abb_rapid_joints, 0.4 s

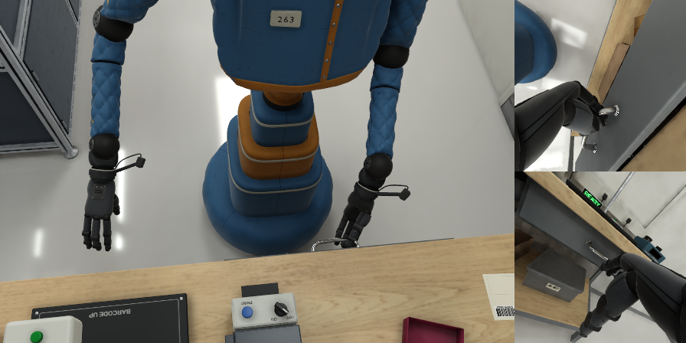R joints -16 37 -1 77 3 -5 39, 389 -512 46, 34 -6 -94, 92 -19 34, 96, tips 17 -13 122, 29 106 123, 6 107 124, -18 107 121. L joints 3 2 -15 74 25 -33 148, 497 107 52, 84 -52 -14, 12 -8 99, 0, tips 16 -45 122, 24 -52 124, 6 -49 123, -13 -57 122. Torso joints 513. Camera 837 -227 1208, -44 9 -89, 11 99 5
T_ROB_R: MoveAbsJ [-16.5,36.7,-1.2,77.1,3.3,-5.3,38.8], vmax, fine, tool0;
T_ROB_R: g_MoveTo 96.0;
T_ROB_R: Set_thumb [16.8,-12.8,121.9];
T_ROB_R: Set_index [29.1,106.0,123.5];
T_ROB_R: Set_middle [5.6,107.4,124.3];
T_ROB_R: Set_ring [-18.0,106.8,121.1];
T_ROB_L: MoveAbsJ [2.6,1.8,-14.6,74.1,24.8,-33.3,147.9], vmax, fine, tool0;
T_ROB_L: g_MoveTo 0.0;
T_ROB_L: Set_thumb [15.9,-44.6,122.1];
T_ROB_L: Set_index [23.9,-51.5,123.7];
T_ROB_L: Set_middle [5.6,-49.1,123.4];
T_ROB_L: Set_ring [-13.5,-57.4,122.0];
Set_torso [513.2];

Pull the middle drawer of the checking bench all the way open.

T_ROB_R: MoveAbsJ [-16.2,36.7,-1.3,76.9,3.3,-5.3,38.7], vmax, fine, tool0;
T_ROB_R: Set_thumb [16.8,-12.7,121.9];
T_ROB_R: Set_index [29.1,105.9,123.5];
T_ROB_R: Set_middle [5.6,107.8,124.5];
T_ROB_L: MoveAbsJ [-14.0,3.6,-15.0,89.4,21.8,-31.8,149.2], vmax, fine, tool0;
T_ROB_L: Set_thumb [22.3,-78.0,102.3];
T_ROB_L: Set_index [21.9,-31.7,113.5];
T_ROB_L: Set_middle [5.6,-39.6,117.8];
T_ROB_L: Set_ring [-13.3,-49.2,118.6];
